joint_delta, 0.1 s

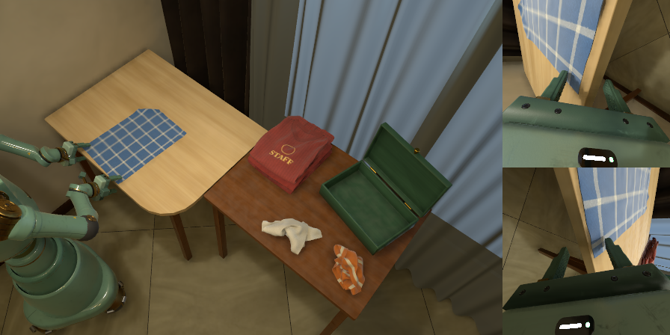R joints 36 15 -91 77 1 -75 31, 451 -54 -11, 77 0 -64, 64 -1 77, 67. L joints 25 34 -72 85 -9 -55 16, 467 201 -11, 77 0 -64, -64 0 -77, 67. Torso joints 423. Base. Camera 135 -1121 1615, 41 34 -84, 66 -75 2

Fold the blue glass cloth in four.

R499497499493497504502500 L500498500496498503501500 B500500500
